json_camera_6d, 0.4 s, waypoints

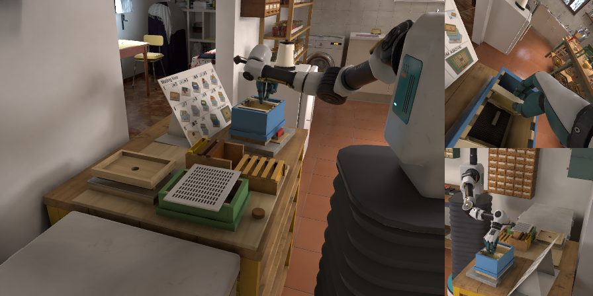R 168 -202 1415, -4 90 44, 48 -37 79, 10, tips 14 34 125, 23 59 126, 6 59 126, -10 43 56, -22 42 51. Base. Camera 572, 1 -91 -42
{"arm": {"position": [0.168, -0.202, 1.415], "rotation": [-0.875, -0.240, 0.419, 0.482, -0.370, 0.794], "gripper": 0.010, "thumb": [0.014, 0.034, 0.125], "index": [0.023, 0.059, 0.126], "middle": [0.006, 0.059, 0.126], "ring": [-0.010, 0.043, 0.056], "little": [-0.022, 0.042, 0.051]}, "base": [0.000, 0.000, 0.000]}

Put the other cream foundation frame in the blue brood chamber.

{"arm": {"position": [0.172, -0.198, 1.413], "rotation": [-0.876, -0.240, 0.419, 0.482, -0.372, 0.793], "gripper": 0.000, "thumb": [0.017, 0.062, 0.113], "index": [0.021, 0.044, 0.120], "middle": [0.006, 0.046, 0.119], "ring": [-0.010, 0.043, 0.056], "little": [-0.022, 0.042, 0.051]}, "base": [0.000, 0.000, 0.000]}
